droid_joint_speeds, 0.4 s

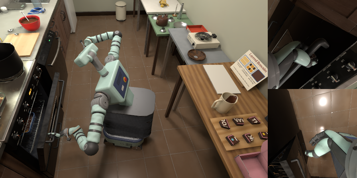R joints 95 121 -73 120 -69 57 -52, 545 -343 801, 61 72 -34, -22 -26 -94, 26, tips 13 20 104, 18 59 105, 4 59 106. L joints -7 78 -10 130 -29 -75 -42, 504 445 701, 80 24 55, -53 -16 83, 1, tips 14 -31 102, 17 -41 99, 4 -48 99. Torso joints 26. Base. Camera -157 895 1858, 7 -66 -75, -99 -15 4

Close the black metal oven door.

[0.00, 0.00, 0.01, 0.00, 0.00, 0.00, 0.01, 0.67, 0.000, 0.000, 0.000, 0.000, 0.000, 0.000, 0.000, 0.000, 0.000, 0.44, 0.34, 0.07, -0.25, 0.75, 0.36, -0.32, 0.58, -0.007, 0.057, 0.017, 0.002, -0.060, 0.021, -0.003, -0.051, 0.017, -0.001, 0.000, 0.000, 0.000]
